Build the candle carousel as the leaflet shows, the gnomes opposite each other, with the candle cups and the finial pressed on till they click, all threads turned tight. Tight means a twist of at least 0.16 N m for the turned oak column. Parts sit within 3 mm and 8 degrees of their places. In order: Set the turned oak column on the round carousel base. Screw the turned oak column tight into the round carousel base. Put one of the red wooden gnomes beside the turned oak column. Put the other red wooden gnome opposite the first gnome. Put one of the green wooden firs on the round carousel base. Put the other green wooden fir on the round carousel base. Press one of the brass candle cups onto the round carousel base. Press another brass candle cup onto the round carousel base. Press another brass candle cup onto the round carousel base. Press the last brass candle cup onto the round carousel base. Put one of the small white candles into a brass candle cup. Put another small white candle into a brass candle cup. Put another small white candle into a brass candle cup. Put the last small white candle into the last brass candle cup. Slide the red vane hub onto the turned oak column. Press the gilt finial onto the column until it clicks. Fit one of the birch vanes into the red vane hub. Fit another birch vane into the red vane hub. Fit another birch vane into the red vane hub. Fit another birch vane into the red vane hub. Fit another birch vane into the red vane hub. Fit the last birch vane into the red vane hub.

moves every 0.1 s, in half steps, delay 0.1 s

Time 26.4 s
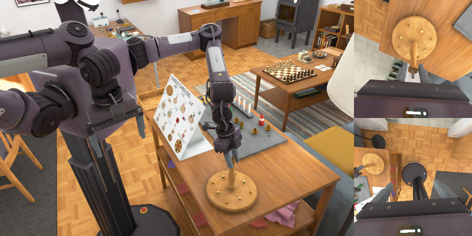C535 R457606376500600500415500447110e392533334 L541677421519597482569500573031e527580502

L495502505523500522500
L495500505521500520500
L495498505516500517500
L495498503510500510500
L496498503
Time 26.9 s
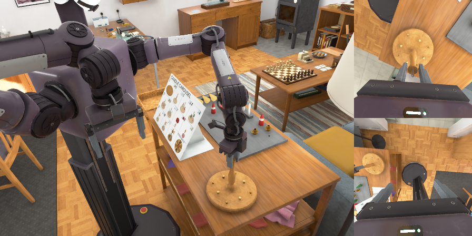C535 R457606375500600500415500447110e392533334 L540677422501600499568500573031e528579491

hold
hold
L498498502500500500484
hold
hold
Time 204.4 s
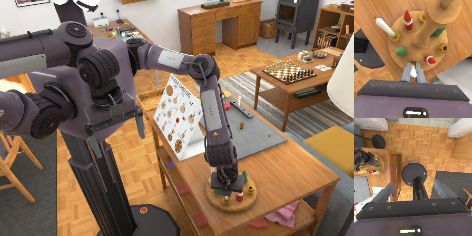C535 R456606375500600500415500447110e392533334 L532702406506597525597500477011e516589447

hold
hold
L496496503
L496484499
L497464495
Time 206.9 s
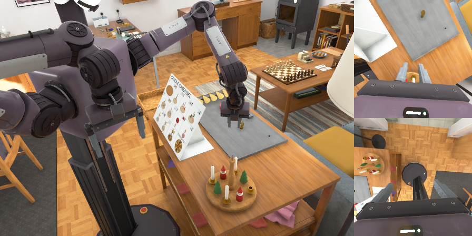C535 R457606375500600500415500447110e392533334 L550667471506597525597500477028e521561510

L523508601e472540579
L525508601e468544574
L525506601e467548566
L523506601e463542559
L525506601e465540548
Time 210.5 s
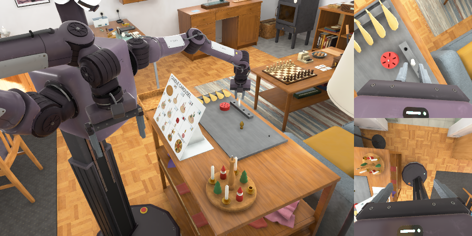C535 R457606376500600500415500447110e392533334 L578698574506597525597500477028e510593536

L498546511
L498530509
L497518505
hold
L498498498
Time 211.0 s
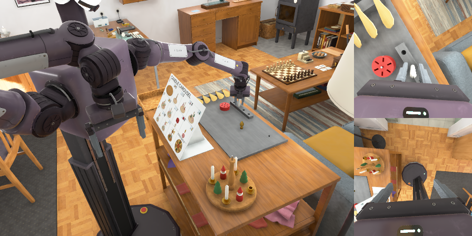C535 R457606376500600500415500447110e392533334 L578709576506597525597500477028e514605527

hold
L496498499500500500472
hold
hold
hold
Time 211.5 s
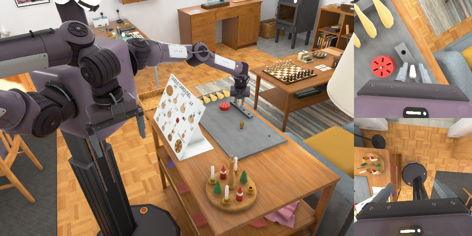C535 R457606376500600500415500447110e392533334 L578709576506597525597500477028e514605527

hold
hold
hold
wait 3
L496486499
L496472499
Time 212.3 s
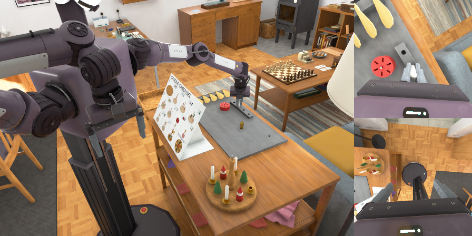C535 R457606376500600500415500447110e392533334 L578709576506597525597500477011e514605527

L496454493
L497444478
L501450445
L504464411
L505478395
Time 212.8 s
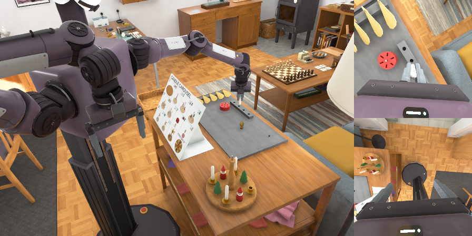C535 R457606376500600500415500447110e392533334 L579698570506597525597500477011e511594535

L504490393
L504496393
L506496392
L506496392
L504496393
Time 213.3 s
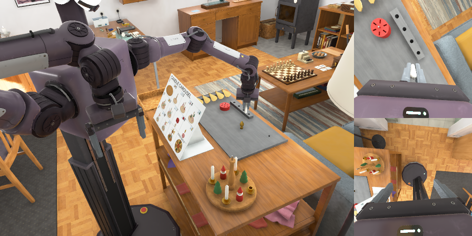C535 R457606376500600500415500447110e392533334 L581695541506597525597500477011e513590533

L505494395
L504496393
L504496393
L502496393
L498494394e529502435
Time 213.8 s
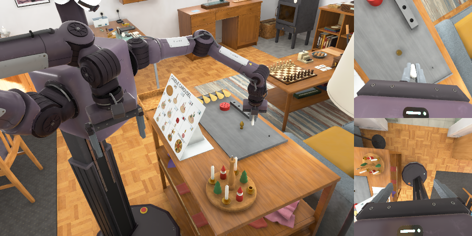C535 R457606376500600500415500447110e392533334 L583694511506597525597500477011e520592521

L493494395
L486494395
L478496394
L472496395
L467496399
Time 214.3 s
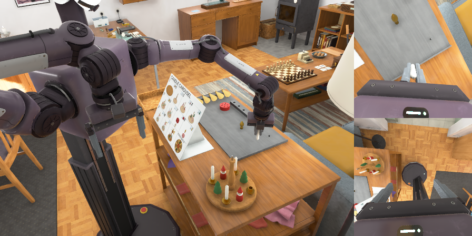C535 R457606376500600500415500447110e392533334 L581694481506597525597500477011e526593506

L463496399
L463496399e508502429
L463496399e506492419
L463494399e501488416
L461494400e497484407
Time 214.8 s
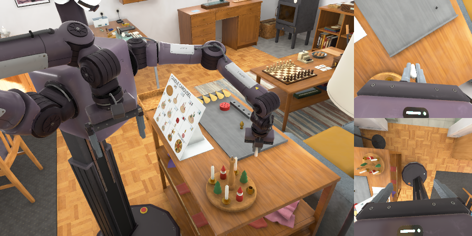C535 R457606375500600500415500447110e392533334 L571693453506597525597500477011e528593488

L463496401e490486402
L463494401e483494399
L463496401e474506403
L467496409e468514413
L469496421e465518419
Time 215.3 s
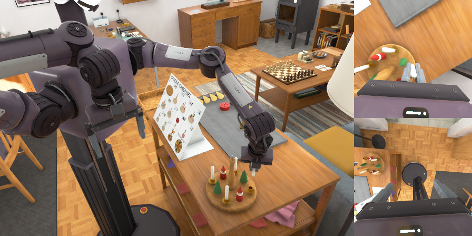C535 R457606375500600500415500447110e392533334 L561692424506597525597500477011e524590463

L475496440
L481498459
L490498480
hold
hold
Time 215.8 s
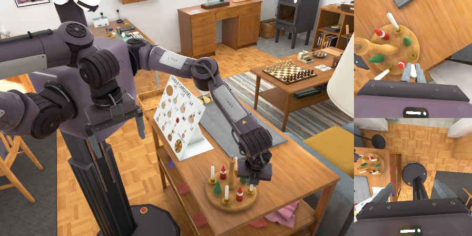C535 R456606375500600500415500447110e392533334 L556692409506597525597500477011e517594449

hold
hold
L497500507
L500500508
hold
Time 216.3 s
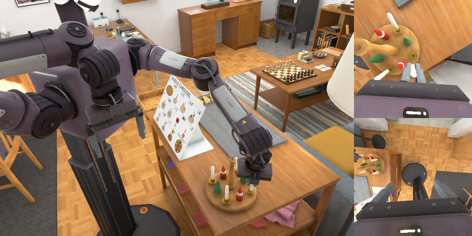C535 R457606375500600500415500447110e392533334 L556692409506597525597500477011e517594449

hold
hold
L499504516
L502508530
L503510534
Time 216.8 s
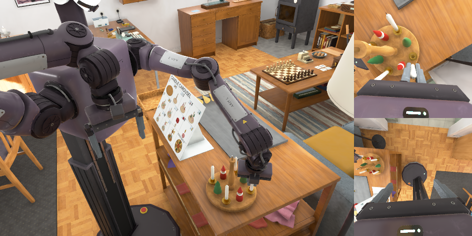C535 R456606375500600500415500447110e392533334 L556693410506597525597500477011e518594450

L505512532
L503516522
L499516513
L497510507
L498506502
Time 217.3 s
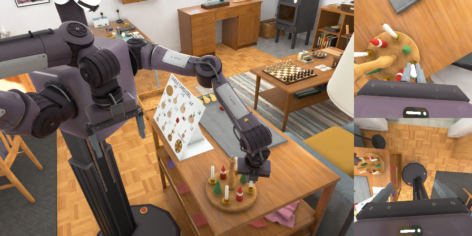C535 R457606375500600500415500447110e392533334 L557697417505597525597500477011e521595456

L498508502
L498508502
hold
L497502505
hold
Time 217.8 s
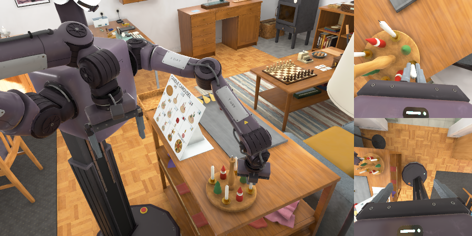C535 R457606375500600500415500447110e392533334 L558699417506597525597500477011e520596455

hold
L497506505
L497514505
L499514504
L499510504
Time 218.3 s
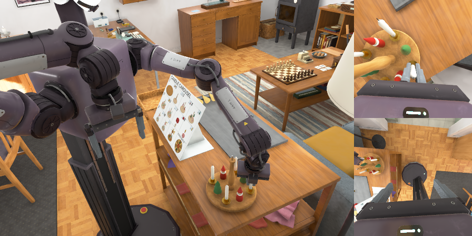C535 R456606375500600500415500447110e392533334 L558701417506597525597500477011e520597455

hold
L497504505
hold
hold
L497504505500500500512
hold
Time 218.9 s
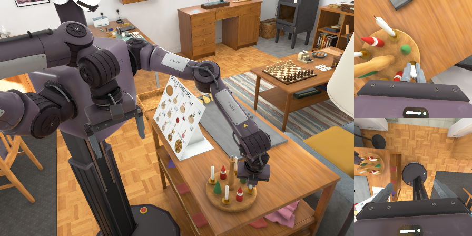C535 R456606375500600500415500447110e392533334 L558702417506597525597500477011e519598454

hold
hold
hold
hold
L498484498
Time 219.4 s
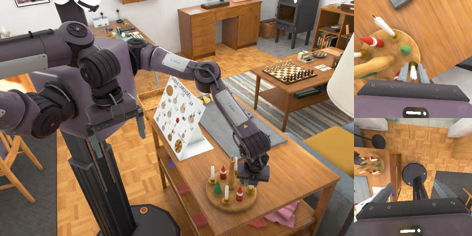C535 R457606375500600500415500447110e392533334 L558703417506597525597500477023e519599454

L496462493
L493440487
L492418483e504446491
L496406491500508502540e506430499
Re502496502 L500402510498522500540e514416528
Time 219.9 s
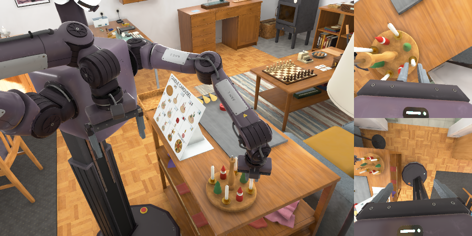C535 R457606375500600500415500447110e392533334 L557687413506597525597500476023e521590454

L507422545496530501540e521418561
L519458580496534503540
L521496602497536505540
L522510604495536503535
L522516604496536503500
